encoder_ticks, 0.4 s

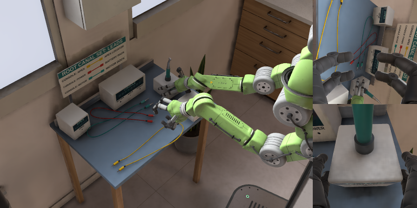R joints -9 11 28 39 133 41 -51, 712 -188 65, 73 -24 -64, -31 -95 0, 126, tips 18 -74 147, 18 74 147, -18 74 147, -18 -74 147. L joints -1 -43 74 79 160 73 -23, 571 188 264, 75 -2 -67, 66 -6 75, 35, tips 18 26 131, 18 -25 131, -18 -25 131, -18 26 131. Torso joints 801. Base. Camera 64 1108 1445, 34 -60 -73, -87 -50 0
1948,2168,2364,2486,3558,2518,1462,126,18,-74,147,18,74,147,-18,74,147,-18,-74,147,2038,1560,2890,2952,3869,2881,1781,35,18,26,131,18,-25,131,-18,-25,131,-18,26,131,801,0,0,2048

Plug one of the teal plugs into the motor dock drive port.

1949,2170,2362,2484,3559,2515,1463,119,18,-66,147,18,66,147,-18,66,147,-18,-66,147,2038,1560,2889,2952,3869,2881,1781,36,18,27,131,18,-26,131,-18,-26,131,-18,26,130,801,0,0,2048
